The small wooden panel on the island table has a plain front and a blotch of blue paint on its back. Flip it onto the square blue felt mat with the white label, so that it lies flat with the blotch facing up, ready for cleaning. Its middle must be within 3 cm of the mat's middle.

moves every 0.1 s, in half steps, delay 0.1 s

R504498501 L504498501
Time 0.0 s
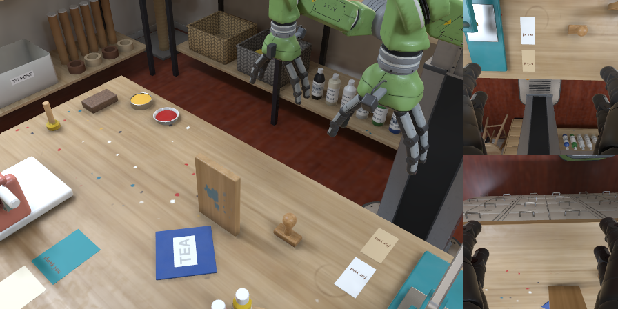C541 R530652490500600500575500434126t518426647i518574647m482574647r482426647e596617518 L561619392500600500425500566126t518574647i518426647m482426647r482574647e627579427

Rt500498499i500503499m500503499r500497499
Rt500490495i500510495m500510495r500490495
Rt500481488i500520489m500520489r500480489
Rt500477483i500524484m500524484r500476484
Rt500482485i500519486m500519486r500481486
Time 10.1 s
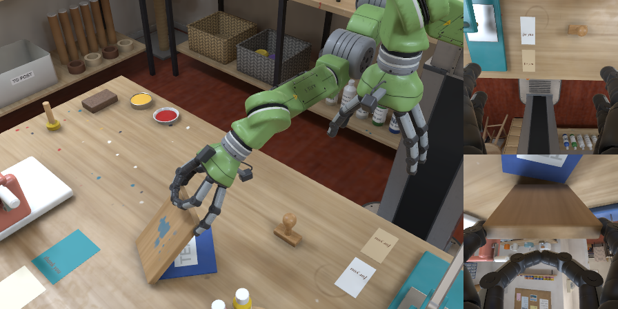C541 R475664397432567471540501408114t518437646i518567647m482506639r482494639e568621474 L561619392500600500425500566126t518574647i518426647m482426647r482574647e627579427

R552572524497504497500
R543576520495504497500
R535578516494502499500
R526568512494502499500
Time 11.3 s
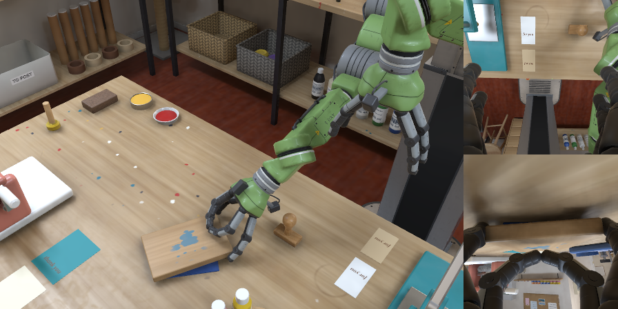C541 R489693404432566470536494407119t517435646i518571646m482507639r482493639e579634482 L561619392500600500425500566126t518574647i518426647m482426647r482574647e627579427

Rt501496500i500503501m500509502r500491502
Rt502493500i500510497m500525506r500475506
Rt502491499i500514492m500537506r500463506
Rt502488498i500516490m500543505r500457505
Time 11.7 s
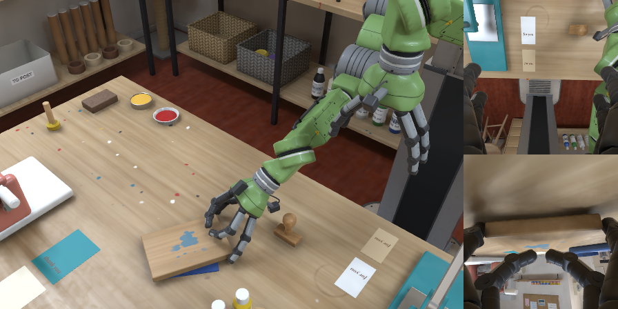C541 R489693403432567470536494407126t517432646i518576646m482517642r482483642e578634482 L561619392500600500425500566126t518574647i518426647m482426647r482574647e627579427

Rt502485493i500517488m500542502r500458502
R503500505t502486490i500517488m500534497r500466497
R505484505t502487490i500512492m500520496r500480496
R507464504t501494495i500504497m500509497r500491497
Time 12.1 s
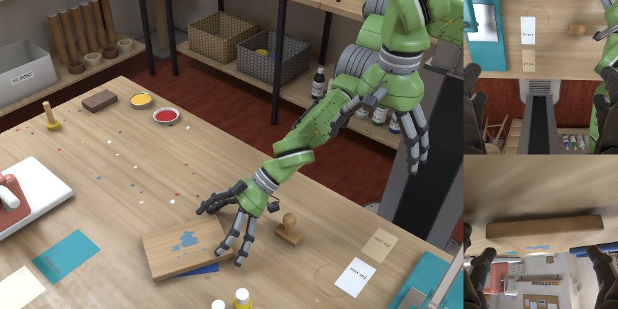C541 R489694404432567470536494407126t519416640i518596633m482569647r482431647e578634482 L561619392500600500425500566126t518574647i518426647m482426647r482574647e627579427

R513438505t499500501i500499501
R524422511t499505504i500496502m500502499r500498499
R533408516t499506505i500496502
R539406517t499506505i500495503
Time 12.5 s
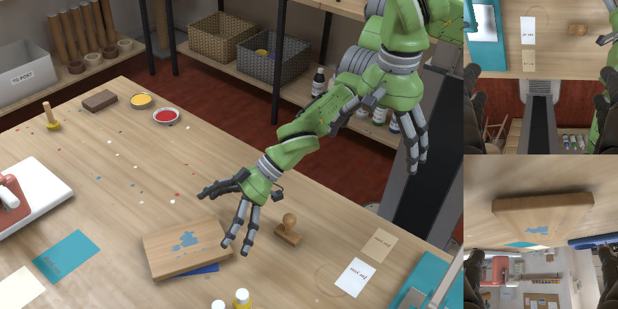C541 R492683405433567469536493407126t519411637i518599631m482578644r482422644e582636486 L561619392500600500425500566126t518574647i518426647m482426647r482574647e627579427

R534418514t499505504i500496502
R523436507t500505503i500496503
R512462503t500504502i500495503
R504484501i500495503
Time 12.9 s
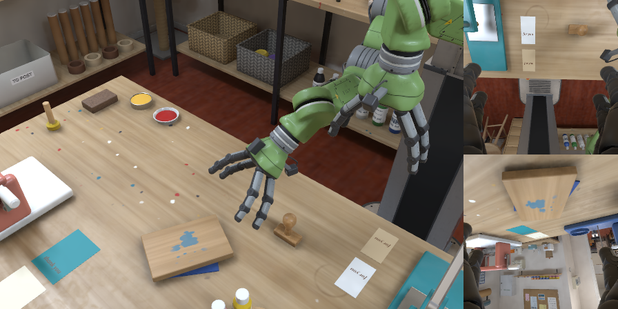C541 R498667408432567469536493407126t518418643i518593634m482579644r482421644e586638489 L561619392500600500425500566126t518574647i518426647m482426647r482574647e627579427

Ri500495504
Ri500495503
Ri500495503
Ri500495503
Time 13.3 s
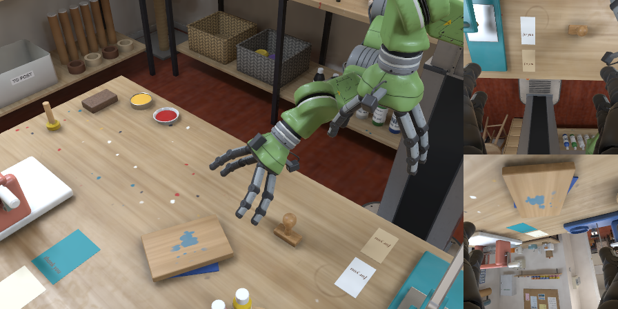C541 R498665408433567469536493407126t518421644i518587639m482579644r482421644e586637489 L561619392500600500425500566126t518574647i518426647m482426647r482574647e627579427

Ri500496503
R500498500i500495503
Ri500496503
hold
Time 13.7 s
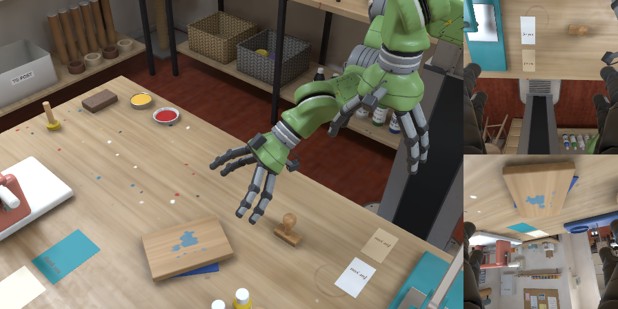C541 R498665408432567469536493407126t518421644i518581642m482579644r482421644e585637489 L561619392500600500425500566126t518574647i518426647m482426647r482574647e627579427

hold
hold
hold
hold
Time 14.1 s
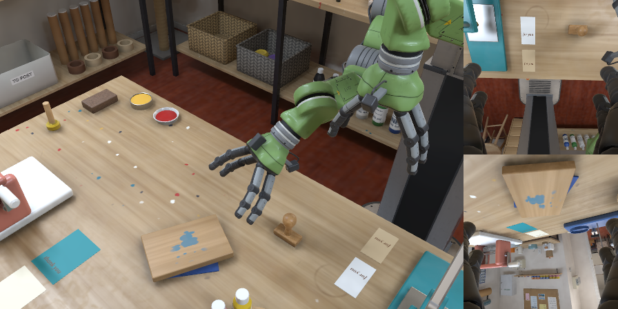C541 R498665408432567469536493407126t518421644i518579644m482579644r482421644e585637489 L561619392500600500425500566126t518574647i518426647m482426647r482574647e627579427

hold
hold
hold
hold
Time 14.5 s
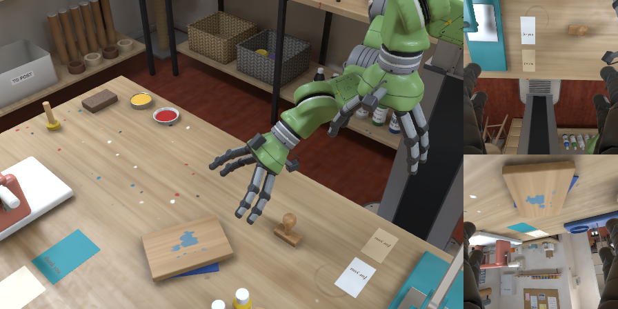C541 R498665408432567469536493407126t518421644i518579644m482579644r482421644e585637489 L561619392500600500425500566126t518574647i518426647m482426647r482574647e627579427

hold
hold
hold
hold
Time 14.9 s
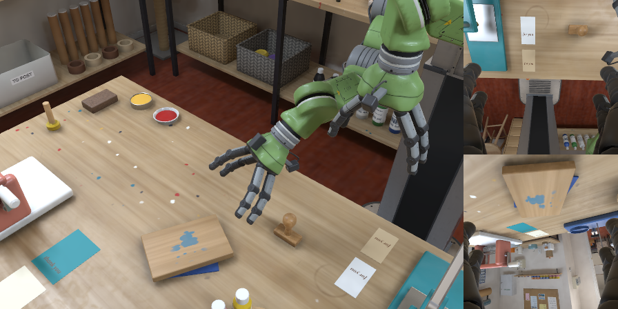C541 R498665408432567469536493407126t518421644i518579644m482579644r482421644e585637489 L561619392500600500425500566126t518574647i518426647m482426647r482574647e627579427

done
